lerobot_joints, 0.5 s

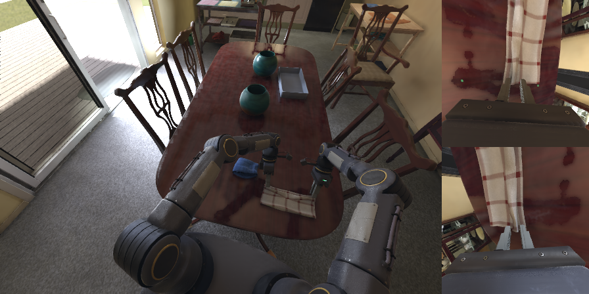R joints 17 81 16 44 -40 87 -85, 530 -277 770, -50 -3 -87, 86 5 -50, 20. L joints -9 96 23 34 -23 82 -60, 516 -62 770, -48 -20 -85, -87 -1 50, 20. Torso joints 568. Base. Camera 47 23 1576, 59 20 -78, 32 -95 0
{"right_j1.pos": 17.3, "right_j2.pos": 81.2, "right_j3.pos": 16.3, "right_j4.pos": 44.3, "right_j5.pos": -40.5, "right_j6.pos": 87.2, "right_j7.pos": -85.0, "right_grip.pos": 18, "left_j1.pos": -8.5, "left_j2.pos": 96.1, "left_j3.pos": 22.6, "left_j4.pos": 33.6, "left_j5.pos": -22.7, "left_j6.pos": 82.5, "left_j7.pos": -59.6, "left_grip.pos": 18, "t1.pos": 567.8, "forward.pos": 0.0, "left.pos": 0.0, "turn_left.pos": 0.0}

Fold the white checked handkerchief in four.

{"right_j1.pos": 18.4, "right_j2.pos": 67.0, "right_j3.pos": 17.8, "right_j4.pos": 61.7, "right_j5.pos": -40.8, "right_j6.pos": 75.4, "right_j7.pos": -79.7, "right_grip.pos": 43, "left_j1.pos": -10.9, "left_j2.pos": 82.1, "left_j3.pos": 19.6, "left_j4.pos": 51.2, "left_j5.pos": -26.1, "left_j6.pos": 72.1, "left_j7.pos": -52.1, "left_grip.pos": 55, "t1.pos": 567.6, "forward.pos": 0.0, "left.pos": 0.0, "turn_left.pos": 0.0}
